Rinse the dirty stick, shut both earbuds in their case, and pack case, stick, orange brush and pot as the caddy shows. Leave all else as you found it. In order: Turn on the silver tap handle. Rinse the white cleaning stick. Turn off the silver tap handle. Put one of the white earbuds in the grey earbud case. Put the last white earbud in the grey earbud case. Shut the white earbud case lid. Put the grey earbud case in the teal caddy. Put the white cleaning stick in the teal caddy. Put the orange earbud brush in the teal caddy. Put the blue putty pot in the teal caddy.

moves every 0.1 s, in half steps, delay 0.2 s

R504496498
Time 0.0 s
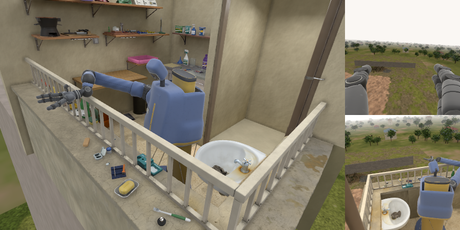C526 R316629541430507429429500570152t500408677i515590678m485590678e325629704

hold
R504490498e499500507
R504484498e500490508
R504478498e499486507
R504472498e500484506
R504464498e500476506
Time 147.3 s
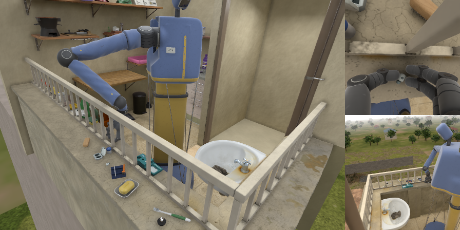C526 R399714581466594492435482574010t500483658i515516660m485516661e341567587

Rt500503498i500498499m500496498
Rt500503498i500498499m500497498
Rt500504498i500497499m500496498
Rm500495498
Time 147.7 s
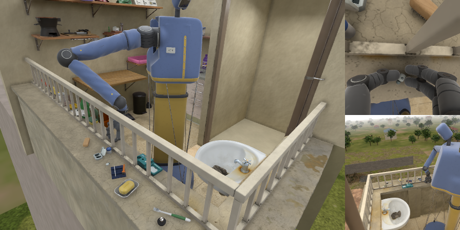C526 R399714581466594492435482574009t500483658i515514659m485516660e341567587

hold
hold
Ri500499500
R503494503
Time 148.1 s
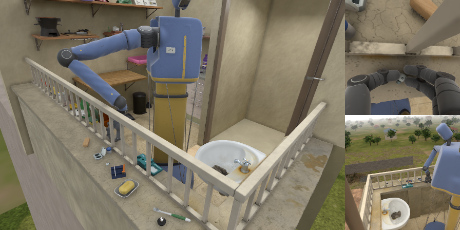C526 R399714581466594492435482574008t500483658i515512658m485516660e341567587

R503488503
R503480503
R503474503t500504499
R503468503
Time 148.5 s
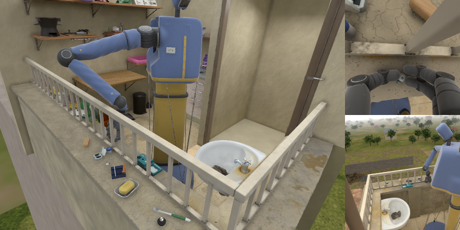C526 R399712581466594492435482574008t500483658i515511658m485516660e341566588

R501464501t500503499
R501468501
R503474503t500502499i500501501m500496499
hold
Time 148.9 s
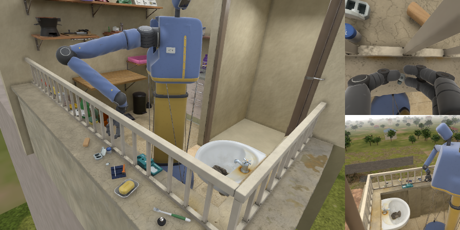C526 R399706581466594492435483574007t500484658i515511658m485515660e339563589

R501494501t500501499
hold
Ri500501501m500497499
Rt500501499m500498499
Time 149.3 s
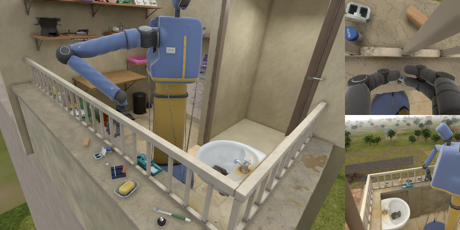C526 R399704581466594492435482574007t500483659i515512659m485515661e339562590

R503496503
Ri500501500
hold
R506494503
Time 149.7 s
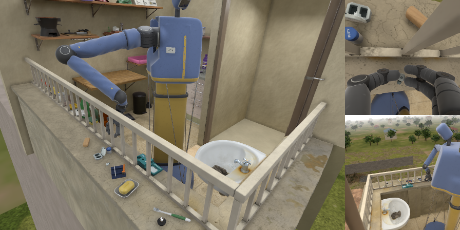C526 R399704581466594492435482574008t500483658i515513660m485515661e339562589

R517480502503498500500t500501500
R531460502504498501500
R547438500506498503500e534488449
R558426500507496504500t500502499i500499500e542480432
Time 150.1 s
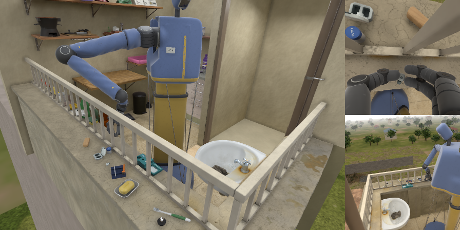C526 R403700581466594493434481573008t500483659i515513660m485515660e341562586

R558428497507496504500e550466423
R554436496509498503500e556448420
R551438493509498503500e563436419
R555428488509498503500e567424420
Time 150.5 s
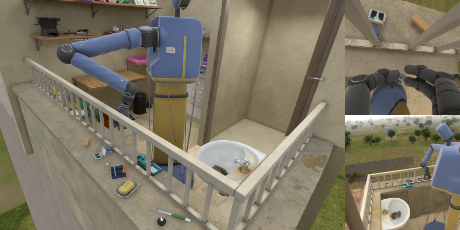C526 R414686580465594497432477570008t500483659i515512660m485515660e352554570

R562418484509498503500t500501499i500501500e570418426
R566412477508498500500e560412442
R564414470508498500500e545416460
R558416464508498497500e529420481
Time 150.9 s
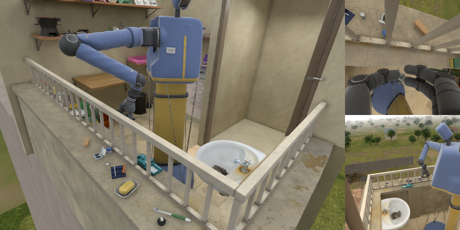C526 R426669576465594501431474567008t500483659i515513660m485515660e367537553

R555416459507498496500e514426494
R544418453505498494500t500502499i500499500e495434511
R535414442505500491500e474432528
R521422434504500487500e452446548
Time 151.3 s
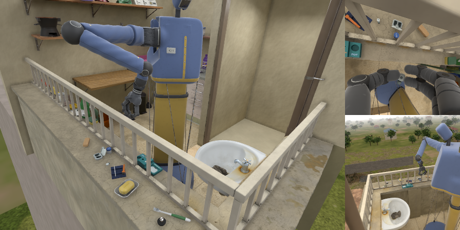C526 R438651567468595504429473565008t500483659i515513660m485515660e373521550

R505426428500500486500e437458561
R486434424497500483500e418474579
R472442419497500480500e409490591
R455454419494502480500t500501499i500501500e404506599
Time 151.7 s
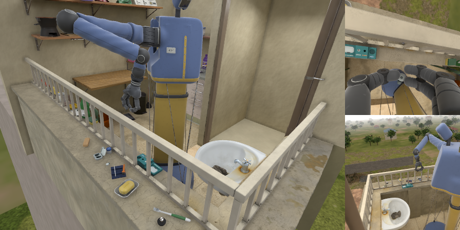C526 R439636551478597505426480565008t500483659i515512660m485515660e361510562

R442464421489502479500e411516603
R433478426488502481500
R427490431487502482500
R422508440484502485500
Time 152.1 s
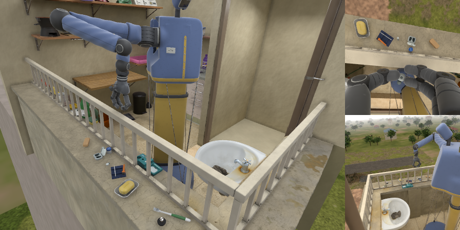C526 R427628534494600500425495566008t500483658i515513660m485515660e343513582

R421526450484502488500t500502499i500499500
R424546464487502493500
R427562475487502499500m500497499e468540558
R439576489489500506500e480532536
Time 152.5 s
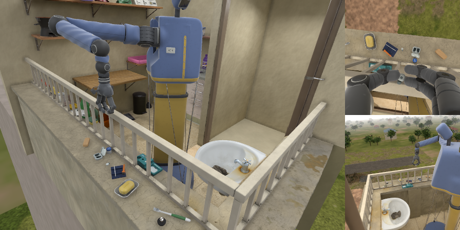C526 R410634522503600491426508567008t500483658i515513660m485515660e331523600

R450588500493498510500e492528512
R461596510496498513500m500498499e503526491
R468600514499500516500
R474602516501500517500t500501500i500501500
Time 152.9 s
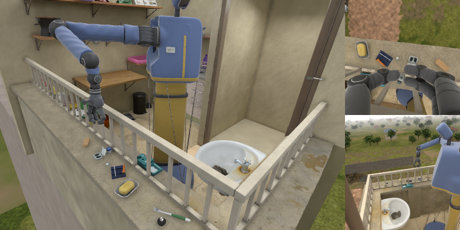C526 R398652520498599487425507566008t500483658i515512660m485515661e329528603

R481600518502500516500
R484602517503500514500e528524444
R485602519503498514500e531524441
R488598516503498514500
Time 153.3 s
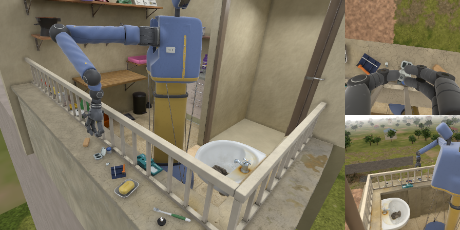C526 R391678523486598490425496566008t500483659i515513660m485515661e334533593

R489592514503500514500
R493574513502502510500e524546465
R496552510500500506500e514544485
R497526506500500503500e503528497
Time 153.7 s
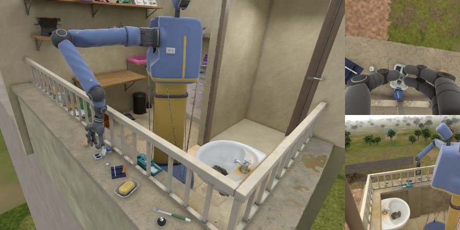C526 R389695525478597492426488566008t500483659i515513660m485515660e341541582

hold
hold
hold
R503496503
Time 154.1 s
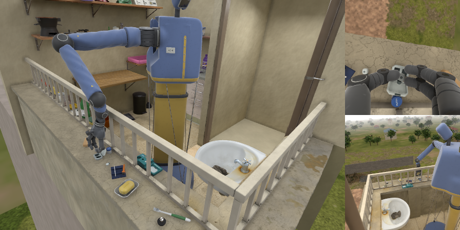C526 R388699526477597493426487566008t500483659i515513660m485515661e342544581

hold
hold
hold
hold
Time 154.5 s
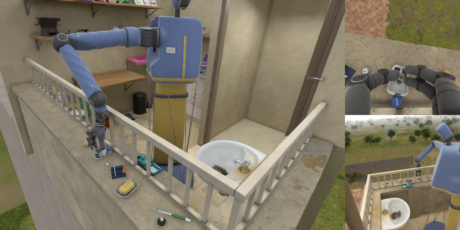C526 R388699526477597493426487566008t500483659i515513660m485515661e342544581

hold
R500496503
hold
hold
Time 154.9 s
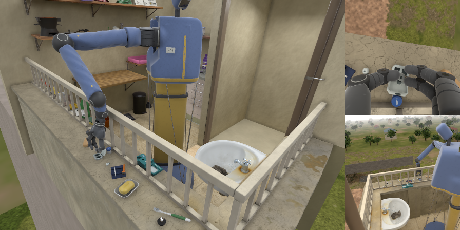C526 R388699526477597493426487566008t500483659i515513660m485515661e342544581

hold
R503504497500498500500
R503514494500496500500e500524503
R504522493499494499500e496534510
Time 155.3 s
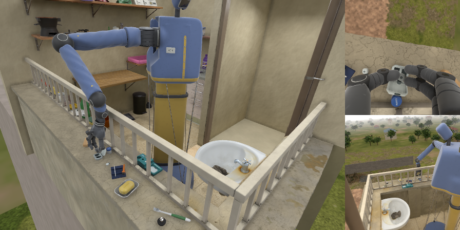C526 R388699526477597492425487565008t500483659i515513660m485515660e342544581

R503526494
R504524496499496499500
R507520498
R506514503
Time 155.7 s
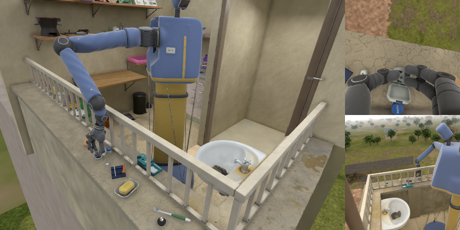C526 R389705524478597491423488562008t500483659i515513660m485515660e342550581

R506508505
hold
R503498503
hold
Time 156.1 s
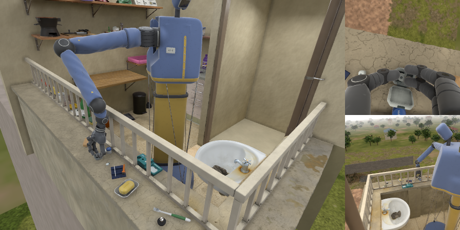C526 R389708524478597491423488562008t500483659i515513660m485515661e343551580

hold
hold
R501498501
R501500501
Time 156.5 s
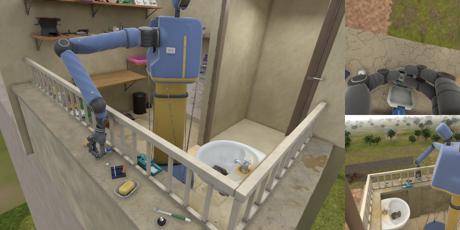C526 R389708524478597491423488562008t500483659i515513660m485515661e343551580

R501504501
R503506500
R503506500
R503506503
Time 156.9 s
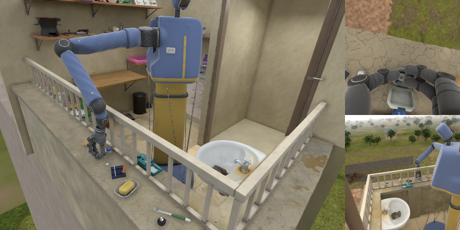C526 R389709524478597491423488562008t500483659i515513660m485515661e344552580

R502506504
R502504504e496514507
R502504504e493520513
R502502504e495518511
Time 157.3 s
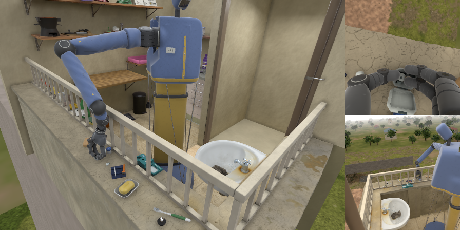C526 R390711524478597491423488562008t500483659i515513660m485515660e344553580

hold
R503498503t500502499m500499500
hold
hold
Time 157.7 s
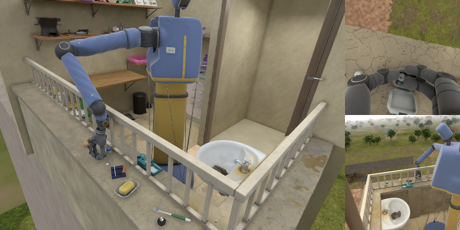C526 R390712524478597491423488562008t500483659i515513660m485515660e343555581

hold
hold
Rt500501499
R501496501m500499500
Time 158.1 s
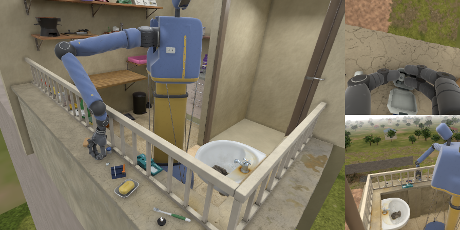C526 R390712524478597491423488562008t500483659i515513660m485515660e343555581

Rt500499500i500501500m500501500
Rt500498500i500503500m500502500
Rt500496500i500504500m500504500
Rt500497500
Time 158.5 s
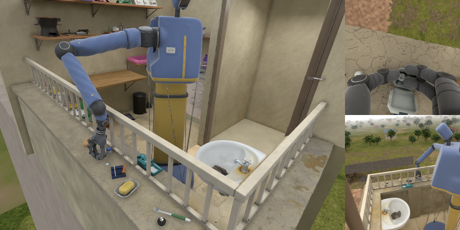C526 R390712524478597491423488562010t500483659i515514660m485515660e343555581

Ri500503500
hold
hold
hold
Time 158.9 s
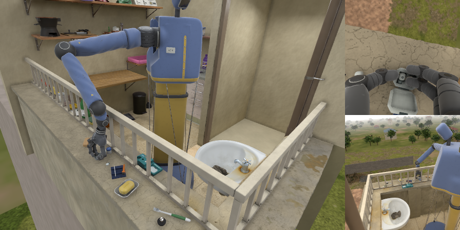C526 R390712524478597491423488562016t500480659i515518660m485519661e343555581

hold
R502492504
R503484503
R503474500
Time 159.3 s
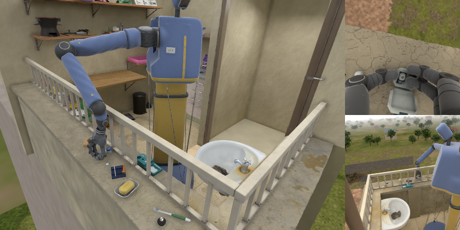C526 R390711524478597491423488562016t500480659i515518660m485519661e343555581

R504466496
R505460491
R508458488
R510462487
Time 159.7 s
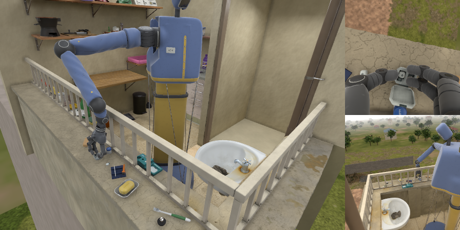C526 R390705523478597491423488562016t500480659i515518660m485519661e342553582

R508468491
R506482497
hold
hold
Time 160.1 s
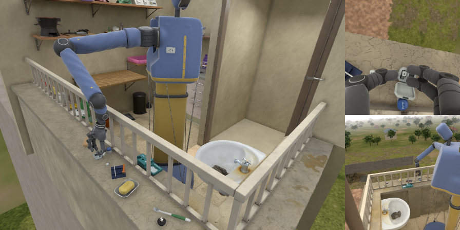C526 R391699521478597491423488562016t500480659i515518660m485519661e341550582

hold
hold
R501494496496506499500t500498499i500503500m500502499
R500492489490514496500t500498499
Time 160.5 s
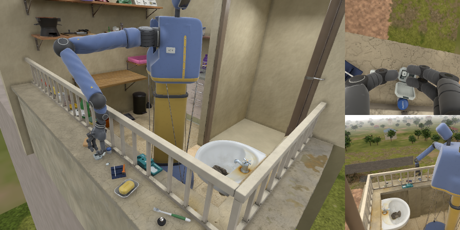C526 R391699521478597491423488562016t500480659i515518660m485519661e342551582

R498490484486522495500t500498500i500502500m500502500
R495488482481530493500
R495488479480532492500
R495488479480532492500
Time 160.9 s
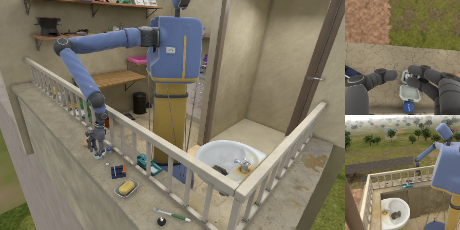C526 R391698517480597485433497574020t500478658i515521660m485521660e339551586

R495486476480532492500e486500520
R492488479481532491500e486498520
R492488479480532489500e487500523
R494486480481532488500
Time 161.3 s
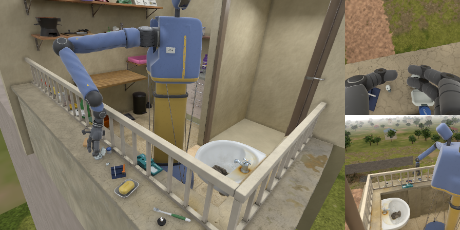C526 R389696511481595476454513588021t500477659i515521660m485521660e337551590

R491486483481532488500
R490488485481532488500
R491486486483532486500
R490486485484532488500
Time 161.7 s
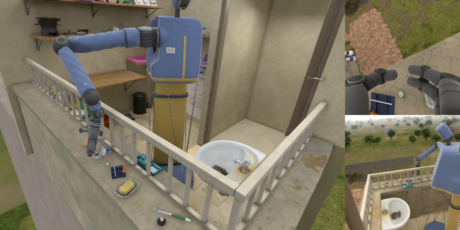C526 R387694506483593467481530594021t500477659i515521660m485521660e334551595

R491488486485532486500
R493488487484532485500
R493488490484532485500
R494486492485532483500
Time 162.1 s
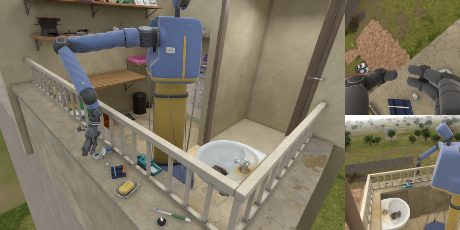C526 R385692503483591461505540592021t500477659i515521660m485521660e331551599

R497486494487532485500
R498488496488532483500e497498509
R501490496488532483500
R503490497488532483500
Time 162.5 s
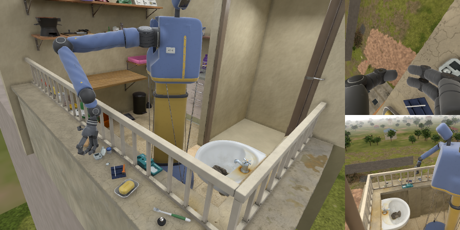C526 R383690501484589457532546583021t500477659i515521660m485521660e330551603

R504490501490532482500
R504488501491532483500
R504490501491532483500
R507494501492534482500
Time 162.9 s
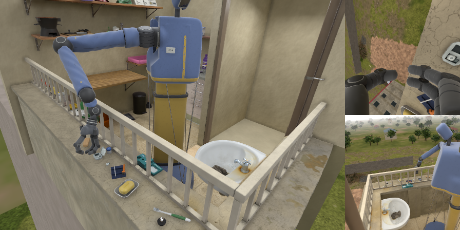C526 R384688500484587454557546568021t500477659i515521660m485521660e329552605

R509494503494534483500
R511492502494532483500
R510494504494534483500
R509496505497534483500
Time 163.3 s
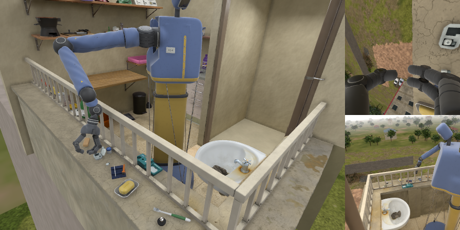C526 R385687500484587453577541549021t500477659i515521660m485521660e329553605

R510496504497534483500e505502489
R511496502497534483500e508502486
R511496502498534484500e507506487
R513498504499534483500e509504484
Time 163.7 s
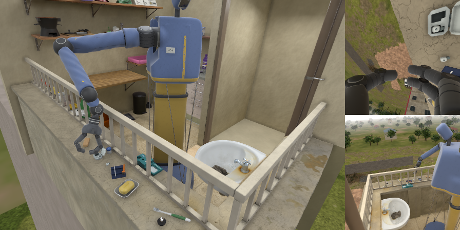C526 R387687501483588455592531525021t500477659i515521660m485521660e330553603

R514502505501536484500e511508480
R514502505501536484500e508508483
R514502508502534483500
R514502508502534483500
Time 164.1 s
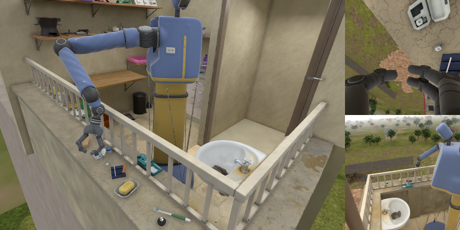C526 R389688501483590459598519499021t500477659i515521660m485521660e332554599

R514504508504534484500
R514506508505534486500
R516506507507534484500
R517508508507536484500
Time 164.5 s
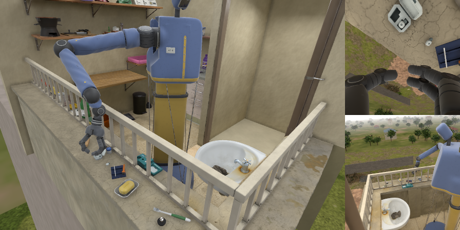C526 R392690503484593466596507474021t500477659i515521660m485521660e334556596

R517510511507536484500
R519510509507534484500
R517510511508534486500
R519512509510534487500e515510478
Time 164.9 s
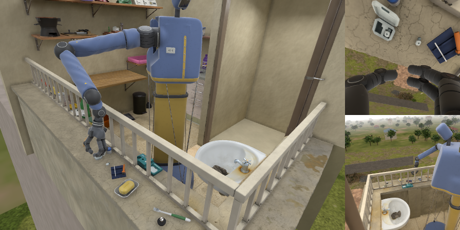C526 R396693504488596474586498450021t500477659i515521660m485521660e336558593

R520514508511534486500e516510477
R521516506511534486500e514510480
R523516508511534486500
R524516506511534486500
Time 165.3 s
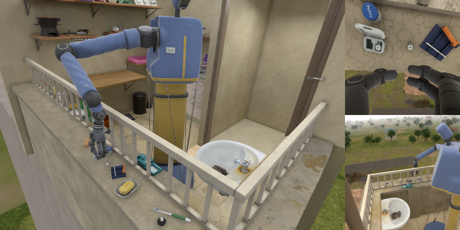C526 R399697506492598484570494429021t500477659i515521660m485521660e339560589

R524518506512532487500
R523520508514530488500
R520516505510526490500
R517510502507520493500
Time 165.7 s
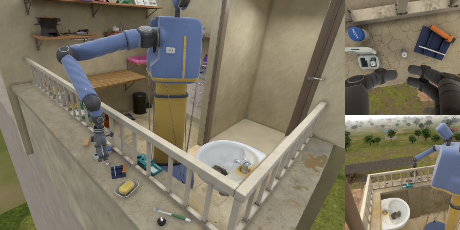C526 R404701507500600494550495413021t500477659i515521660m485521660e342564585

R509504505504510496500
hold
hold
R501496501
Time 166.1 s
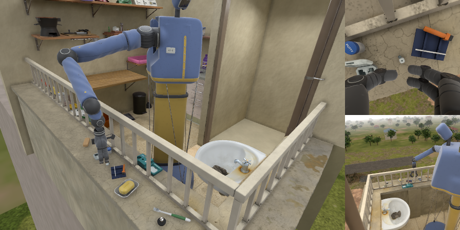C526 R406703508503600497541496409021t500477659i515521660m485521660e343566584

hold
hold
hold
R509512505
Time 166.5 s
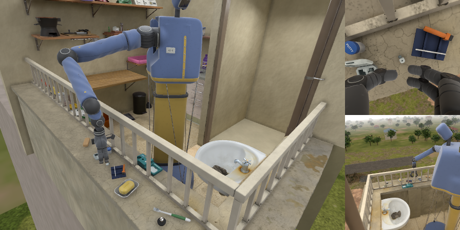C526 R406703508503600497541496409021t500477659i515521660m485521660e343566584

R516526507499498501500
R517534508499496501500
R513534507
R507530507500498500500e510514493
